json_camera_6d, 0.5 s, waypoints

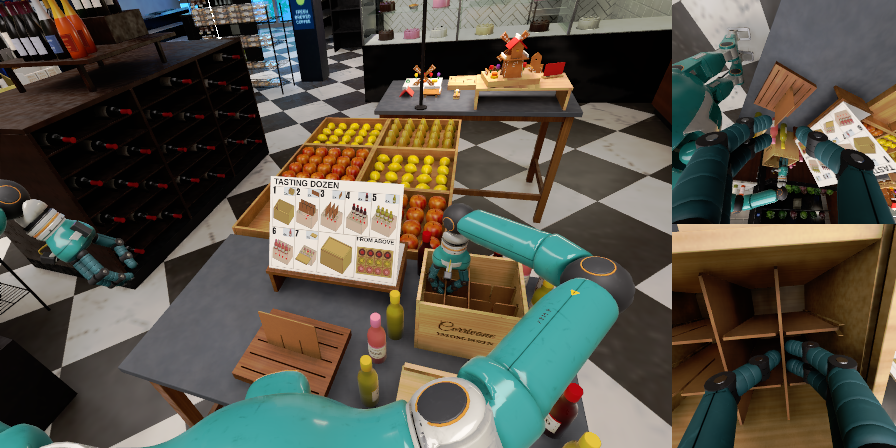R 296 172 928, 6 78 62, -94 -15 29, 4, tips 0 -12 145, 12 9 147, -12 10 146. L -447 98 730, 58 60 55, -12 -61 79, 26, tips 0 22 146, 12 -21 147, -12 -21 147. Base. Camera 902, -11 -78 -61
{"right": {"position": [0.296, 0.172, 0.928], "rotation": [-0.323, 0.601, -0.731, -0.944, -0.153, 0.292], "gripper": 0.004, "thumb": [0.000, -0.012, 0.145], "index": [0.012, 0.009, 0.147], "middle": [-0.012, 0.010, 0.146]}, "left": {"position": [-0.447, 0.098, 0.730], "rotation": [-0.804, 0.524, 0.280, -0.122, -0.607, 0.785], "gripper": 0.026, "thumb": [0.000, 0.022, 0.146], "index": [0.012, -0.021, 0.147], "middle": [-0.012, -0.021, 0.147]}, "base": [0.000, 0.000, 0.000]}

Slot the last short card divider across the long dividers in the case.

{"right": {"position": [0.296, 0.169, 0.925], "rotation": [-0.323, 0.602, -0.731, -0.944, -0.153, 0.291], "gripper": 0.013, "thumb": [0.000, -0.016, 0.145], "index": [0.012, 0.015, 0.147], "middle": [-0.012, 0.014, 0.147]}, "left": {"position": [-0.447, 0.098, 0.730], "rotation": [-0.804, 0.524, 0.281, -0.122, -0.608, 0.785], "gripper": 0.026, "thumb": [0.000, 0.022, 0.146], "index": [0.012, -0.021, 0.147], "middle": [-0.012, -0.021, 0.147]}, "base": [0.000, 0.000, 0.000]}
